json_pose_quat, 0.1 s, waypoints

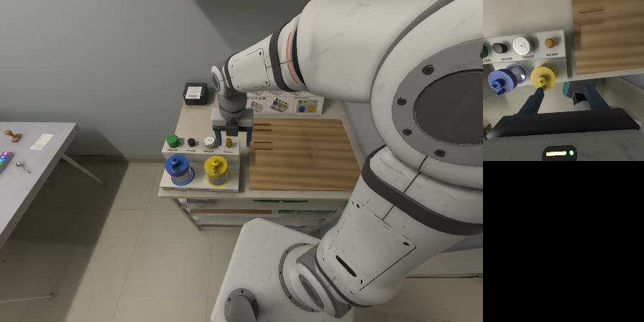R 325 323 257, -1 0 -100, 30 -95 0, 80. Base. Head 20 57. Camera -11 174 717, 51 19 -84, 35 -94 0
{"arm": {"position": [0.325, 0.323, 0.257], "rotation": [0.001, -0.988, -0.153, 0.004], "gripper": 0.080}, "base": [0.000, 0.000, 0.000], "head": [0.352, 1.002]}

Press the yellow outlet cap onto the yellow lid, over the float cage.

{"arm": {"position": [0.337, 0.298, 0.271], "rotation": [-0.004, -0.988, -0.154, 0.004]}, "base": [0.000, 0.000, -0.001], "head": [0.343, 0.999]}
